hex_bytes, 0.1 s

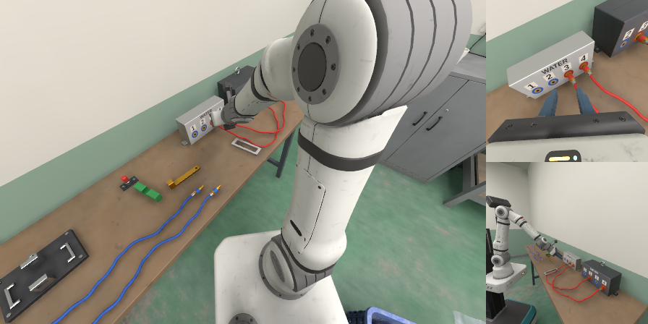R -97 449 566, -42 67 61, 88 12 47, 37. Base. Camera 561, 0 79 62, 100 0 0

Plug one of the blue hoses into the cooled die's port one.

7C37B77C67C67E9870AA6800800800
